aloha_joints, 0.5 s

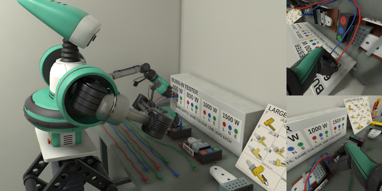R joints 63 0 -89 81 5 -95 153, 532 111 895, 58 34 -74, 53 -85 3, 2, tips 14 34 124, 16 58 126, 7 44 67, -10 42 60, -21 40 55. L joints 48 45 -26 62 74 -59 -124, 663 425 919, 74 29 -60, -3 91 41, 1, tips 13 -35 125, 16 -59 126, 7 -44 68, -10 -42 60, -21 -40 54. Torso joints 294. Base. Camera -191 -1148 1559, 38 86 -34, 91 -41 -2
[0.832, 0.783, -0.458, 1.076, 1.297, -1.029, -2.157, 0.01, 0.013, -0.035, 0.125, 0.016, -0.059, 0.126, 0.007, -0.044, 0.068, -0.010, -0.042, 0.060, -0.021, -0.040, 0.054, 1.103, 0.000, -1.558, 1.412, 0.081, -1.657, 2.675, 0.02, 0.014, 0.034, 0.124, 0.016, 0.058, 0.126, 0.007, 0.044, 0.067, -0.010, 0.042, 0.060, -0.021, 0.040, 0.055, 0.294, 0.000, 0.000, 0.000]

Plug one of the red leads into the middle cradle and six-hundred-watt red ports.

[0.847, 0.772, -0.462, 1.056, 1.293, -1.030, -2.165, 0.00, 0.014, -0.041, 0.123, 0.017, -0.053, 0.124, 0.007, -0.044, 0.068, -0.010, -0.042, 0.060, -0.021, -0.040, 0.055, 1.094, -0.005, -1.563, 1.403, 0.074, -1.651, 2.681, 0.00, 0.015, 0.040, 0.123, 0.017, 0.052, 0.124, 0.007, 0.044, 0.068, -0.010, 0.042, 0.059, -0.021, 0.040, 0.055, 0.294, 0.000, 0.000, 0.000]
